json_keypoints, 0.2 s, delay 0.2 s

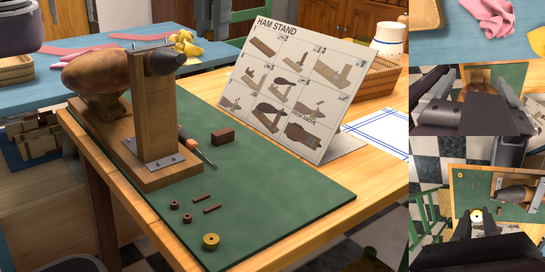R 360 -371 1129, -1 -1 -100, -26 97 0, 27. L 325 332 1017, 0 0 -100, 97 -24 0, 94. Base. Camera -22 -930 1310, 47 73 -50, 84 -55 -1
{"right": {"points": [360.6, -370.6, 1248.6, 365.9, -394.0, 1128.7, 353.7, -348.7, 1128.5]}, "left": {"points": [325.3, 331.7, 1137.0, 379.9, 317.9, 1016.8, 269.6, 345.7, 1017.3]}, "base": [0.0, 0.0, 0.000]}

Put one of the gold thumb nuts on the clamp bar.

{"right": {"points": [363.0, -272.4, 1256.6, 364.1, -282.0, 1136.6, 358.9, -262.7, 1136.7]}, "left": {"points": [325.6, 332.3, 1136.8, 380.2, 318.4, 1016.6, 269.9, 346.2, 1017.0]}}
